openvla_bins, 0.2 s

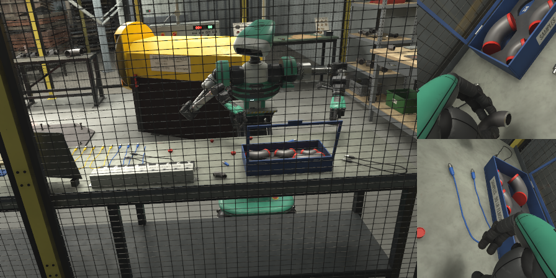R 161 -79 1875, 7 92 39, 88 13 -46, 31, tips 15 24 124, 24 70 126, 6 70 125, -10 40 66, -21 39 60. L 659 -92 1822, 7 92 39, 35 -39 85, 14, tips 15 -32 124, 23 -60 125, 6 -61 124, -10 -42 56, -22 -42 51. Base. Camera 809, -6 -92 -40

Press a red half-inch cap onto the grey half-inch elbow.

130 132 132 127 115 122 83 128 128 128 128 128 128 128 128 128 128 128 128 128 128 128 86 116 125 128 132 131 1 128 128 128 128 128 128 128 128 128 128 128 128 128 128 128 128 128 128
